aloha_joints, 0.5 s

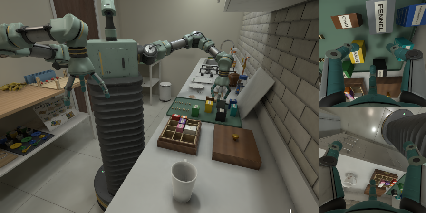R joints 108 33 -86 112 -112 119 86, 422 -121 283, 0 0 -100, -70 71 0, 142, tips 0 -82 146, 71 41 146, -71 41 146. L joints 46 111 -73 96 -98 76 44, 212 664 106, 1 -1 -100, 14 99 -1, 72, tips 0 44 147, 38 -22 146, -38 -22 147. Torso joints 461. Base. Camera 1082 -7 533, -86 25 -44, 27 96 1
[0.805, 1.941, -1.265, 1.678, -1.702, 1.330, 0.774, 0.51, 0.000, 0.044, 0.147, 0.038, -0.022, 0.146, -0.038, -0.022, 0.147, 1.885, 0.576, -1.501, 1.959, -1.947, 2.083, 1.495, 1.00, 0.000, -0.082, 0.146, 0.071, 0.041, 0.146, -0.071, 0.041, 0.146, 0.461, 0.000, 0.000, 0.000]

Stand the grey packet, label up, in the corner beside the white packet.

[0.864, 1.958, -1.410, 1.467, -1.591, 1.301, 0.617, 0.51, 0.000, 0.044, 0.146, 0.038, -0.022, 0.146, -0.038, -0.022, 0.147, 1.883, 0.576, -1.502, 1.959, -1.948, 2.082, 1.494, 1.00, 0.000, -0.082, 0.146, 0.071, 0.041, 0.146, -0.071, 0.041, 0.146, 0.461, 0.000, 0.000, 0.000]
